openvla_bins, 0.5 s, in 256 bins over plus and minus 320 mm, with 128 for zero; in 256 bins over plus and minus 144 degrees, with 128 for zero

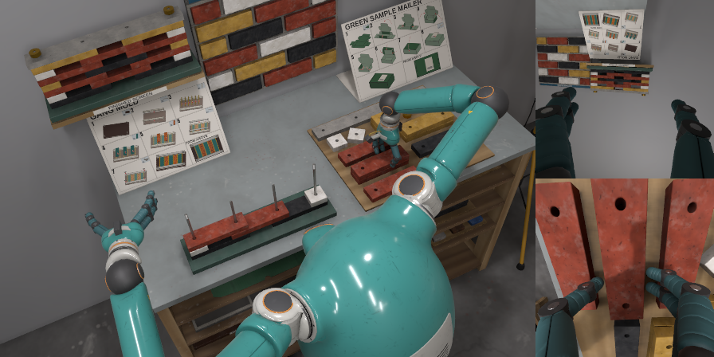R 396 -74 1807, 10 65 76, -43 -66 62, 58, tips 0 -38 145, 12 38 147, -12 38 146. L -338 69 1254, -25 -53 81, -96 28 -11, 126, tips 0 75 145, 12 -74 147, -12 -74 147. Base. Camera 1421, -10 -65 -76

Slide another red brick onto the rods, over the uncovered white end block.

128 129 129 128 128 128 70 128 142 123 128 116 125 128 117 125 128 128 128 128 128 128 255 128 128 128 128 128 128 128 128 128 128 128 128
